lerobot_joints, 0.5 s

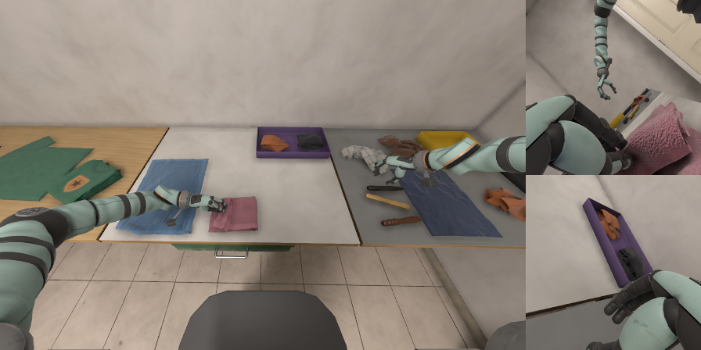R joints 109 81 -145 92 -3 19 95, 498 -415 977, 3 1 -100, 86 51 3, 32, tips 13 17 104, 17 61 105, 3 62 105. L joints 51 54 -83 72 -18 67 33, 436 151 866, 0 -67 -74, -2 74 -67, 2, tips 12 -32 104, 18 -45 106, 2 -47 107. Torso joints 310. Base. Head 0 45. Camera 106 -1 1437, 66 0 -75, 0 -100 0
{"right_j1.pos": 108.9, "right_j2.pos": 81.3, "right_j3.pos": -145.2, "right_j4.pos": 91.7, "right_j5.pos": -2.5, "right_j6.pos": 19.4, "right_j7.pos": 94.6, "right_grip.pos": 39, "right_thumb_x.pos": 12.9, "right_thumb_y.pos": 17.1, "right_thumb_z.pos": 104.1, "right_index_x.pos": 17.4, "right_index_y.pos": 61.5, "right_index_z.pos": 105.0, "right_middle_x.pos": 3.4, "right_middle_y.pos": 61.6, "right_middle_z.pos": 105.2, "left_j1.pos": 51.1, "left_j2.pos": 53.6, "left_j3.pos": -83.4, "left_j4.pos": 71.5, "left_j5.pos": -17.7, "left_j6.pos": 67.4, "left_j7.pos": 33.4, "left_grip.pos": 2, "left_thumb_x.pos": 12.4, "left_thumb_y.pos": -31.6, "left_thumb_z.pos": 104.1, "left_index_x.pos": 18.2, "left_index_y.pos": -44.9, "left_index_z.pos": 106.3, "left_middle_x.pos": 2.4, "left_middle_y.pos": -46.6, "left_middle_z.pos": 106.9, "t1.pos": 309.8, "forward.pos": 0.0, "left.pos": 0.0, "turn_left.pos": 0.0, "pan.pos": -0.1, "tilt.pos": 45.1}

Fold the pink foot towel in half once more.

{"right_j1.pos": 108.9, "right_j2.pos": 81.3, "right_j3.pos": -145.2, "right_j4.pos": 91.7, "right_j5.pos": -2.5, "right_j6.pos": 19.4, "right_j7.pos": 94.6, "right_grip.pos": 40, "right_thumb_x.pos": 12.8, "right_thumb_y.pos": 17.2, "right_thumb_z.pos": 104.1, "right_index_x.pos": 17.3, "right_index_y.pos": 62.3, "right_index_z.pos": 105.1, "right_middle_x.pos": 3.7, "right_middle_y.pos": 61.7, "right_middle_z.pos": 105.4, "left_j1.pos": 57.6, "left_j2.pos": 58.3, "left_j3.pos": -85.2, "left_j4.pos": 84.7, "left_j5.pos": -16.2, "left_j6.pos": 53.1, "left_j7.pos": 45.4, "left_grip.pos": 0, "left_thumb_x.pos": 18.5, "left_thumb_y.pos": -71.1, "left_thumb_z.pos": 79.2, "left_index_x.pos": 13.9, "left_index_y.pos": -13.3, "left_index_z.pos": 87.1, "left_middle_x.pos": 4.6, "left_middle_y.pos": -29.9, "left_middle_z.pos": 96.8, "t1.pos": 309.8, "forward.pos": 0.1, "left.pos": 0.1, "turn_left.pos": 0.0, "pan.pos": -0.1, "tilt.pos": 45.1}
